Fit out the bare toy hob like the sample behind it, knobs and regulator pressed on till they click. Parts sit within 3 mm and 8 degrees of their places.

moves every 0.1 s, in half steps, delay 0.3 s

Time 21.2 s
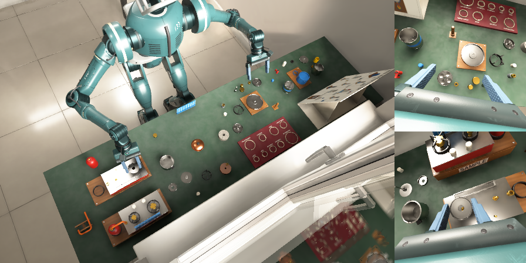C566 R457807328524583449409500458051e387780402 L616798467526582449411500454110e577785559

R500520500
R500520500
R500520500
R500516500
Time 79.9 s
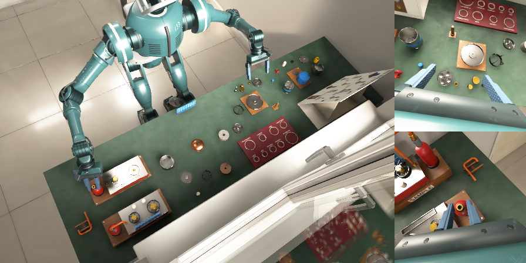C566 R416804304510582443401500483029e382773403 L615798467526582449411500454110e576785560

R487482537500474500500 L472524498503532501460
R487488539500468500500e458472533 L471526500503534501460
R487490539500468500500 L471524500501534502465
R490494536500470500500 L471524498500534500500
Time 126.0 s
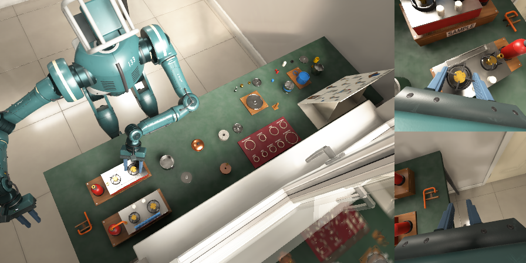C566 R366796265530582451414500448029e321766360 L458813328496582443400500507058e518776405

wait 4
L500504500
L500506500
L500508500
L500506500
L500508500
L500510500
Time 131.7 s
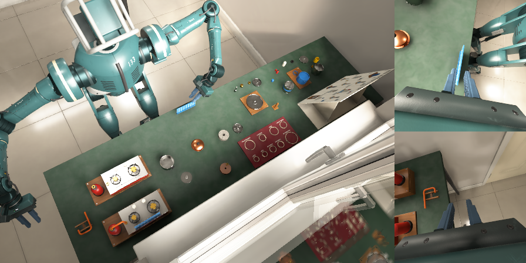C566 R366796265530582451414500448029e321766360 L524807428452582468445500584019e538737514

L481532487
L483528488
L486522489
L488520493
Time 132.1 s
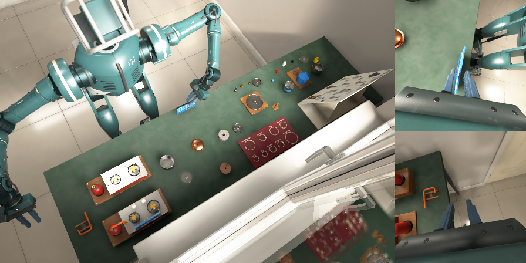C566 R365796265530582451414500448029e321766360 L520813426453582468444500583019e540739512

L492512497
hold
hold
hold
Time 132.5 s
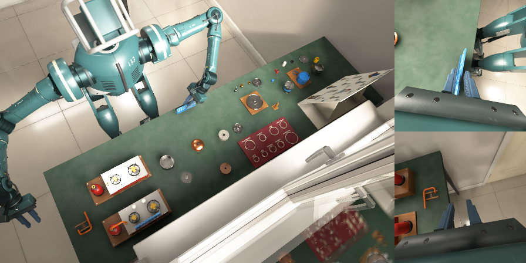C566 R366796265530582451414500448029e321766360 L517818424453582468444500583019e542741509

L502500499500500500481
hold
hold
hold
hold
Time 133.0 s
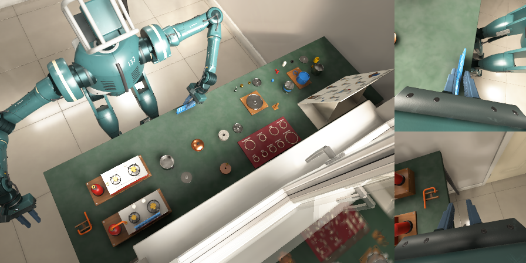C566 R366796265530582451414500448029e321766360 L517818424453582468444500583013e542741509

hold
L499484498500500500505
L498464496
L491442486
L482430471
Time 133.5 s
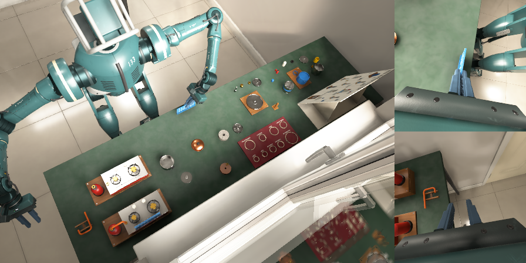C566 R366796265530582451414500448029e321766360 L517818424453582468444500583003e543741508

L469424448
L459428431500500500500
L453438418
L449448411
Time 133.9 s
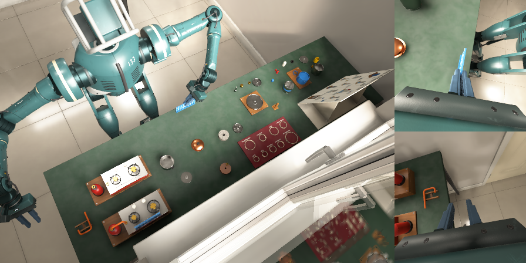C566 R366796265530582451414500448029e321766360 L515807420453582468444500583004e542740509

L445456406500500500500
L444462405e536528368
L443470403
L442474404
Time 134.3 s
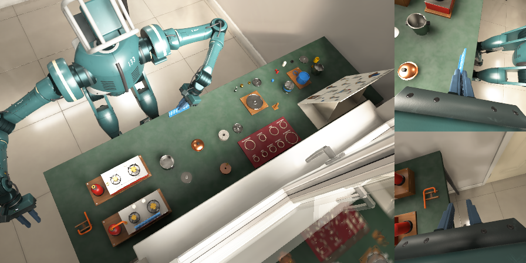C566 R366796265530582451414500448029e321766360 L506794404452582468444500583004e551748493

L441480402
L440484400
L440490400
L440494400497500499500
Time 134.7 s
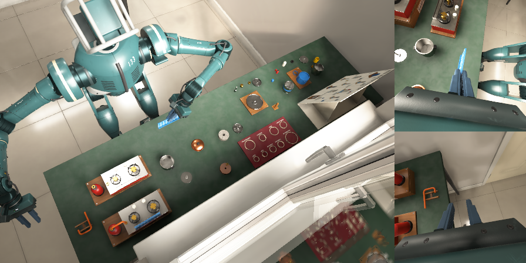C566 R366796265530582451414500448029e321766360 L494787384452582469445499583004e556753465

L441498402e459496389
L440502400e454494398
L440508400
L441516402
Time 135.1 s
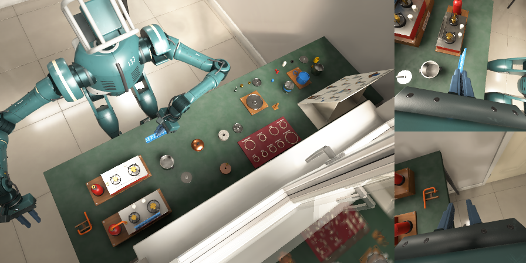C566 R366796265530582451414500448029e321766360 L482785363452582469445499583004e551755438

L443522403
L443530403498502501500
L445542406
L448552414
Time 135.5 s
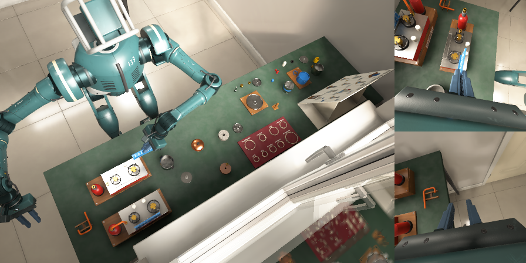C566 R366796265530582451414500448029e321766360 L468787340453582469445500583004e536754413

L457560427
L467564445499500503500
L482556466
L494540483
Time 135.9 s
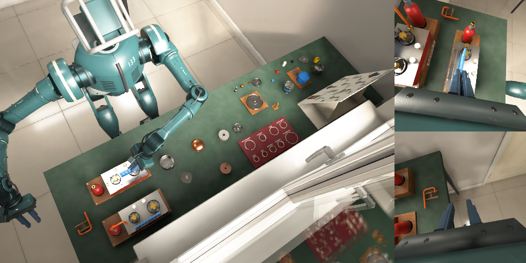C566 R365796265530582451414500448029e321766360 L457795321452582469446500584004e520758399

L501520493
L501508497
hold
hold
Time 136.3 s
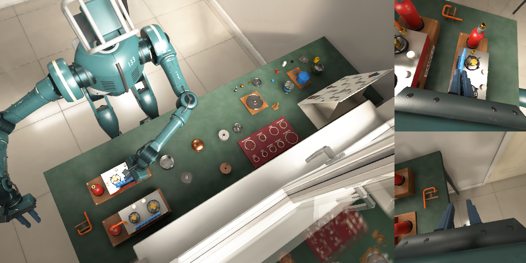C566 R366796265530582451414500448029e321766360 L453805314452582469446500584004e515762397

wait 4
L502500499504500500500
L502500499509498500500
L501498497512498501500
L503496496512498501500
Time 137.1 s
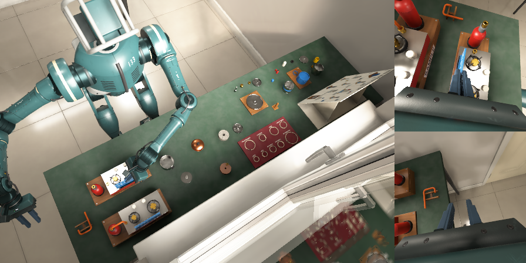C566 R366796265530582451414500448029e321766360 L453806314452582469446500584004e514762397

L503496496512498501500
L502498499509498500500
L500504500
L500508500
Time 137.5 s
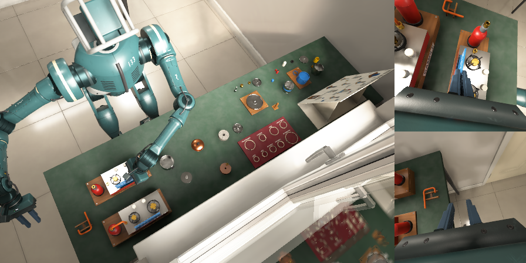C566 R365796265530582451414500448029e321766360 L454806314451583474445493583004e511761395

L501508497
L502504495
hold
L497502499497500499500
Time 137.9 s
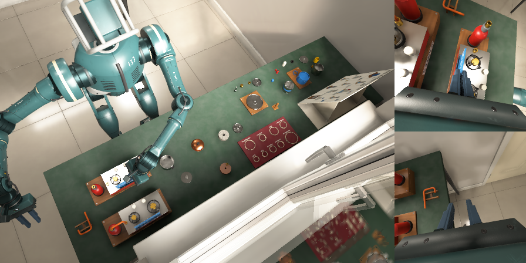C566 R366796265530582451414500448029e321766360 L454806314451584477444490582004e510761395

L496500500495500498500
L496502500495500498500
L497502499496500495500
L498502501494500496500
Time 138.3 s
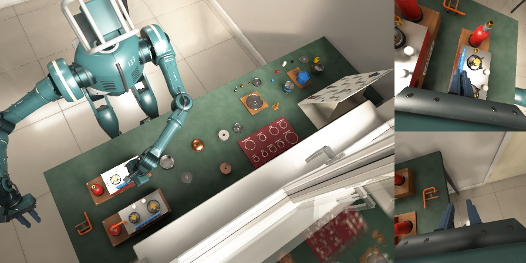C566 R366796265530582451414500448029e321766360 L454807313451584476444491582004e509761394

L499502503494500496500
L499504503493500499500
L499504503494500501500
L501504502495500503500
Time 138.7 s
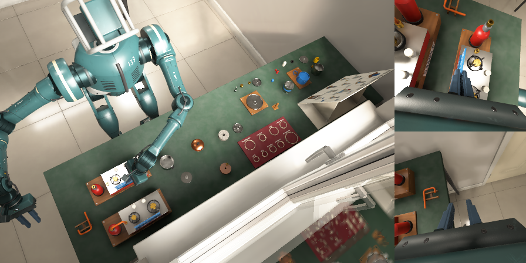C566 R366796265530582451414500448029e321766360 L453807313454585473444495583004e510761395

L501504502495500503500
L501504502
L501504502498500501500
hold
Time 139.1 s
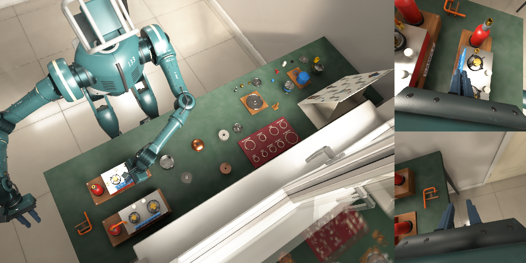C566 R366796265530582451414500448029e321766360 L453808313453583469444499583004e513763397

hold
hold
L500500500500500500510
L500500500500500500509
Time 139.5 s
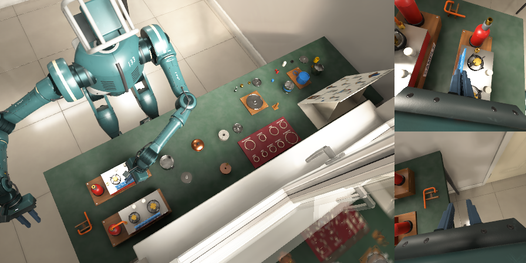C566 R366796265530582451414500448029e321766360 L453809314453582468444500583004e514763397

hold
hold
R507500501 L503492501
R522498499 L506480504
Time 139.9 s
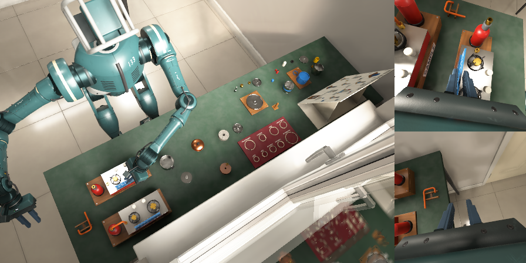C566 R366796265530582451414500448029e321766360 L453809314453582468444500583013e514763397

R539500499504500503490 L514470507
R551506500510500507500 L523470511
R554512503515500508500e532502461 L530474517
R558516501518498509500e555536452 L538480520500492500500
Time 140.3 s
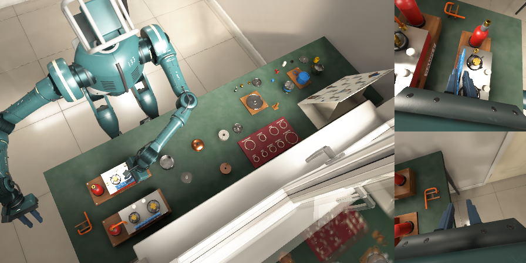C566 R368796265530582451414500448029e321766360 L454806314453582468444500583013e515762397

R568520503521498512500 L546486523500484500500
R574518503523498516500 L556490525500478500500
R583520503526498519500 L566490529500470500500
R590524504529496520500 L574490531500466500500
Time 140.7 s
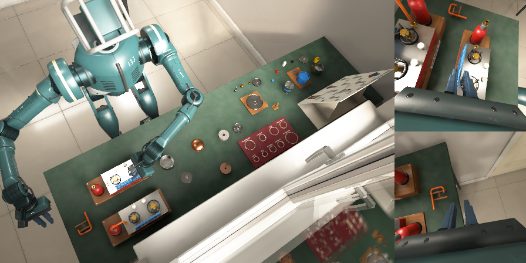C566 R380799265524589461415501448019e328766352 L461801318454582466441500581013e521760401

R595526504531498519500 L578492534500464500500
R588524503528498518500 L578492534500464500500
R577522504524498518500 L576492535502464499500
R562520504519498513500 L578492534502464499500
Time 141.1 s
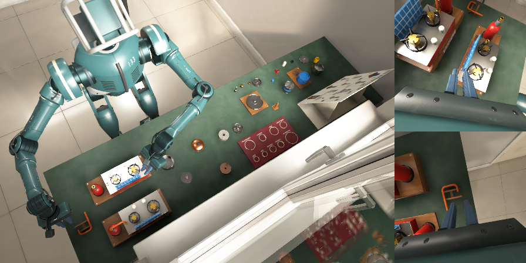C566 R398804266513597480416500446019e348772339 L475799324462582456425500566013e533758410

R543516502513500509500 L578494534500464500500
R525510502510500507500 L578494534500464500500
R512504501 L577494537500464500500
L577494537500464500500e528490555
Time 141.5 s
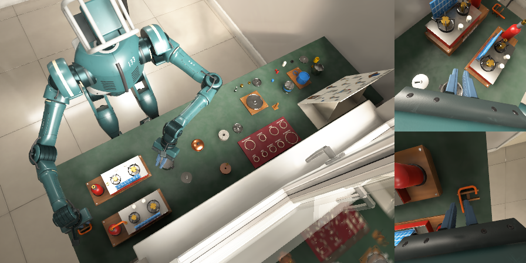C566 R413809267502600497416500446019e370770330 L491797332475582449410500544013e543757421

L577496537500464500500e525486554
L573498534500466500500
L565500531502468499500
L554502526502474499500
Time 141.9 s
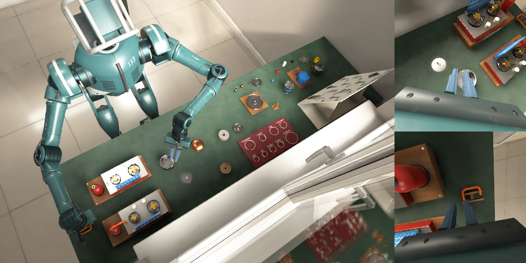C566 R415810267500600500416500446019e375769329 L507796340489582443402500520013e550755433

L537504518500482500500
L523504511500490500500
L509502505
hold
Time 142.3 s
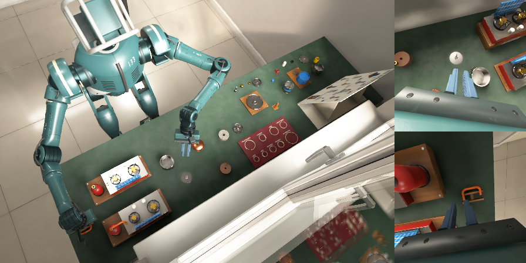C566 R415810267500600500416500446019e375769329 L520796346502582443400500497013e553754444

L502500499
hold
L500500500
hold
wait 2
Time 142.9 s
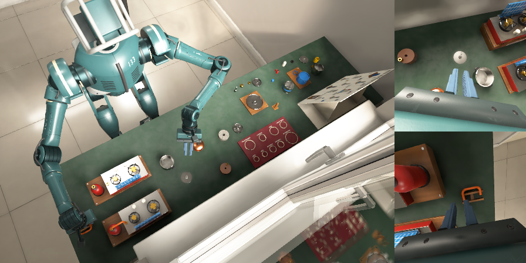C566 R415810267500600500416500446019e375769329 L522796347502582443400500496013e554754445

R494514501
R488528503500502500500
R485540505500504500500
R486544504
R490544502
R495538503
R498532501
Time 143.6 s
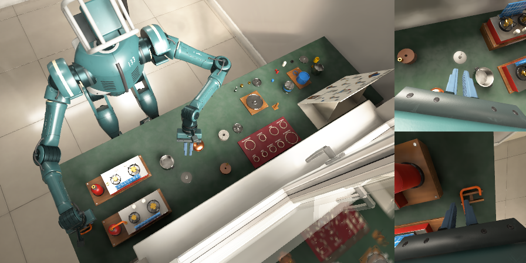C566 R413815268500600500415500447019e373771330 L522796347502582443400500496013e554754445

R500528500
R502516499
hold
hold
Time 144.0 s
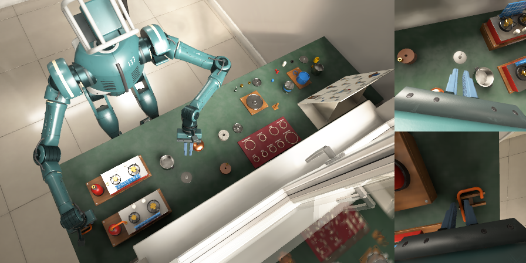C566 R411823268500600500415500447019e372774332 L522796347502582443400500496013e554754445

R500500500500502500481
hold
R500500500500500500500
hold
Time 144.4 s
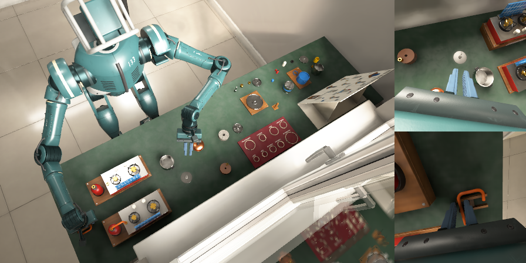C566 R411825268500600500415500447019e372775332 L522796347502582443400500496013e554754445

hold
hold
R500486500500500500497
R501472502499500498504
R505454511496500497500e487500501
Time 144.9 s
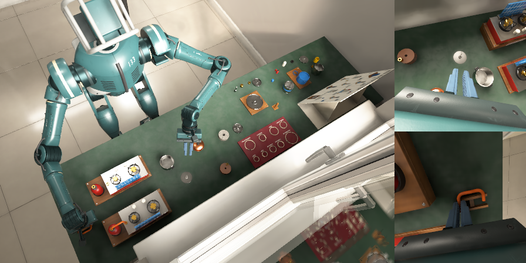C566 R411825268500600500415500447005e372775332 L522796347502582443400500496013e554754445

R511442519494500496500
R516432524485500492500
R519426526477498484500
R521422530472498482500
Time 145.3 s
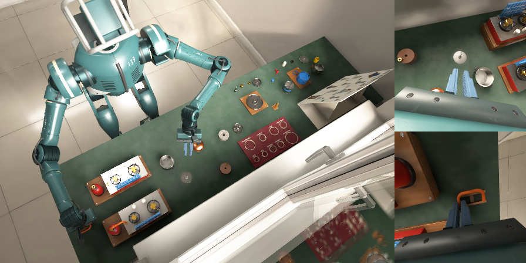C566 R412818270501600498415500447006e371774332 L522796347502582443400500496013e554754445

R523422529472498482500
R523422529474498481500
R523426529474496481500
R522434527476498482500
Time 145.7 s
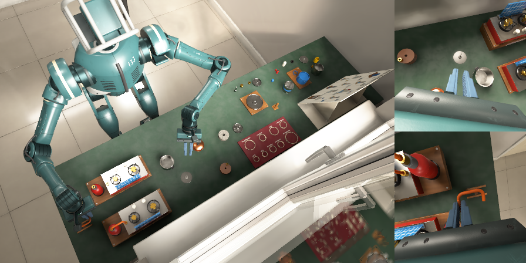C566 R417800276513597478415499447006e359775335 L522796347502582443400500496013e554754445

R519448526481498487500
R516464519486498489500
R511480515490498493500
R506492508
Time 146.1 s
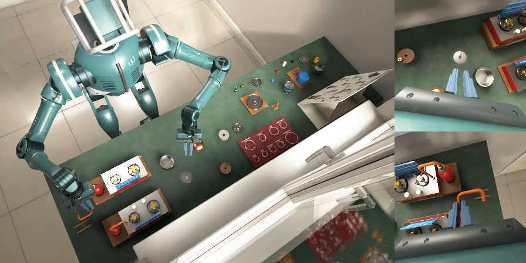C566 R421787281524590464416500446006e354774337 L522796347502582443400500496013e554754445

hold
R500500500
hold
hold
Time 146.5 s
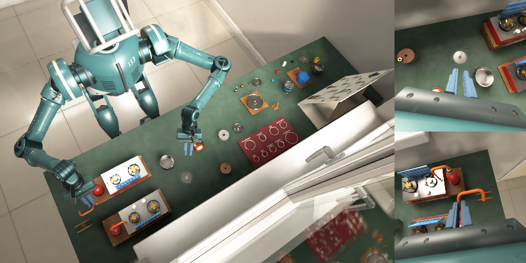C566 R423783284527587459417500445006e352774338 L522796347502582443400500496013e554754445

B499504500
B496511500
B493519501
B491525501
B489530501
B488533501
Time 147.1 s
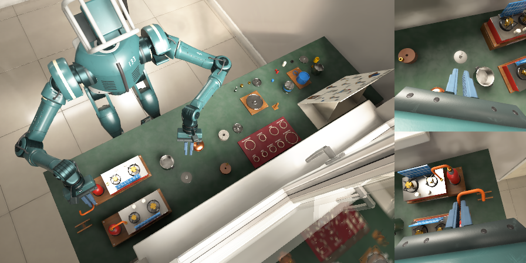C566 R424784285527587459417500444006e353774339 L523796348502582443400500496013e555754446

B487534501
B488533501
R500500500 B489530501
B491525501
